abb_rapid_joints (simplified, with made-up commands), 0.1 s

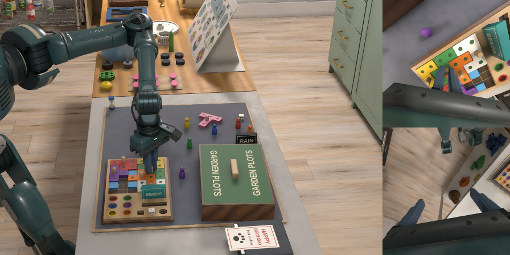R joints 129 50 -101 114 -60 97 -116, 369 -194 283, 0 0 -100, 0 100 0, 110. L joints 104 66 -119 113 -91 73 44, 406 314 41, 0 0 -100, -2 -100 0, 11. Torso joints 318. Base. Camera 1337 -640 993, -54 66 -53, 77 64 0
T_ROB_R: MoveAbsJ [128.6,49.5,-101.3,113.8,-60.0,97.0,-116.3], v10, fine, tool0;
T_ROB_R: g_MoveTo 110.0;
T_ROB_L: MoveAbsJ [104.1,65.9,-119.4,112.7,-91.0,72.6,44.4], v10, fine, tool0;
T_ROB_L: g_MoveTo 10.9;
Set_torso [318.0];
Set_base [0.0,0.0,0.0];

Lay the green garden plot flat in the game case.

T_ROB_L: g_MoveTo 20.9;
Set_base [0.0,0.1,0.0];
